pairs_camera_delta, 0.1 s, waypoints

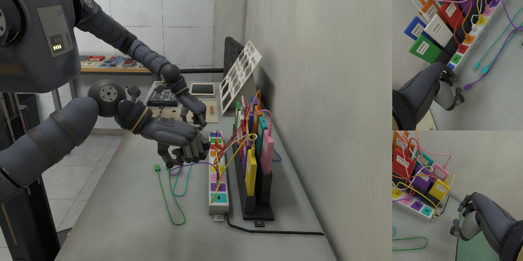R -13 76 649, 29 87 40, 95 -24 -18, 12, tips 18 28 106, 18 66 108, 7 44 75, -10 40 66, -22 39 60. L -10 -2 1112, -1 90 44, -88 -21 43, 7, tips 17 -31 106, 18 -63 107, 6 -44 75, -10 -40 66, -21 -39 60. Base. Camera 1265, 1 -90 -44

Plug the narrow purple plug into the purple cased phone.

R: position x=+0 y=+0 z=+0 rotation rx=+0.3 ry=-0.1 rz=+0.5 grip=+1 thumb thumb_x=+0 thumb_y=+0 thumb_z=+0 middle middle_x=+0 middle_y=+0 middle_z=+0 ring ring_x=+0 ring_y=+0 ring_z=+0 little little_x=+1 little_y=+0 little_z=+0 | L: position x=-1 y=+32 z=+14 rotation rx=-0.1 ry=+0.3 rz=+0.1 thumb thumb_x=+0 thumb_y=+0 thumb_z=+0 index index_x=+0 index_y=+0 index_z=+0 middle middle_x=+0 middle_y=+0 middle_z=+0 ring ring_x=+0 ring_y=+0 ring_z=+0 little little_x=+0 little_y=+0 little_z=+0 | base forward=+0 left=+0 turn_left=+0.0
